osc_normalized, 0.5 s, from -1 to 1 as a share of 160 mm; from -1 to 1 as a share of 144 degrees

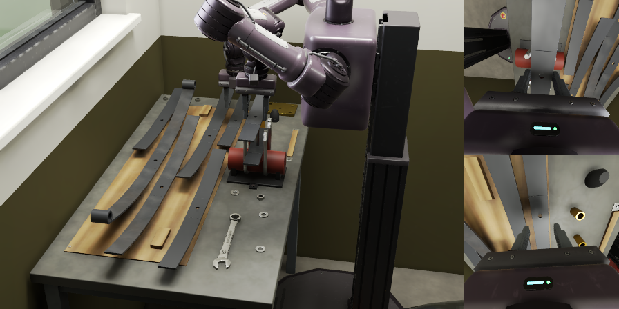R 393 -326 85, 0 0 -100, -100 0 0, 50. L 272 9 208, 1 1 -100, 100 0 1, 45. Base. Camera 17 1663 988, 17 -86 -48, -98 -19 -1

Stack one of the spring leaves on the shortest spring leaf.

[0.003, -0.005, -0.003, 0.000, 0.000, 0.000, 0.10, -0.033, -0.063, -0.061, 0.001, 0.000, 0.000, 0.37, 0.000, 0.000, 0.000]
